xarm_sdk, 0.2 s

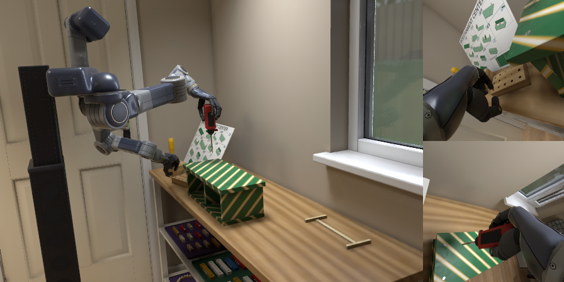R 556 117 1108, -1 -20 -98, 82 -56 11, 36, tips 1 19 123, 22 66 125, 6 74 126, -11 79 122, -28 67 109. L 410 269 842, 19 34 -92, -78 -52 -35, 8, tips 18 -30 107, 18 -64 108, 6 -43 74, -10 -40 66, -22 -39 59. Base. Camera -62 -1394 1330, 37 91 -20, 92 -39 -6
right.set_servo_cartesian([556.1, 117.0, 1107.5, 173.6, 9.8, 54.9])
right.set_gripper_position(318)
right.move_thumb(0.7, 19.4, 123.0)
right.move_index(22.0, 66.5, 124.6)
right.move_middle(5.8, 74.1, 126.0)
right.move_ring(-11.2, 78.6, 122.1)
right.move_little(-27.9, 66.7, 109.4)
left.set_servo_cartesian([409.6, 268.6, 842.3, -159.4, 9.5, -52.7])
left.set_gripper_position(75)
left.move_thumb(17.8, -30.1, 106.8)
left.move_index(17.7, -63.6, 108.0)
left.move_middle(6.4, -43.4, 74.2)
left.move_ring(-9.9, -40.4, 66.0)
left.move_little(-21.7, -39.2, 59.3)
base.move(0.0, 0.0, 0.0)

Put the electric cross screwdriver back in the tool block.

right.set_servo_cartesian([555.4, 116.1, 1108.8, 173.6, 9.7, 55.1])
right.set_gripper_position(180)
right.move_thumb(6.0, 41.1, 118.7)
right.move_index(21.1, 57.8, 122.1)
right.move_middle(5.5, 65.1, 123.1)
right.move_ring(-11.1, 75.8, 121.7)
right.move_little(-27.2, 66.0, 109.4)
left.set_servo_cartesian([409.1, 267.8, 842.8, -159.4, 9.4, -52.8])
left.set_gripper_position(73)
left.move_thumb(17.5, -29.7, 106.8)
left.move_index(17.7, -63.2, 107.9)
left.move_middle(6.4, -44.2, 73.6)
left.move_ring(-9.9, -40.2, 65.4)
left.move_little(-21.4, -39.0, 58.7)
base.move(2.4, 2.8, 0.7)
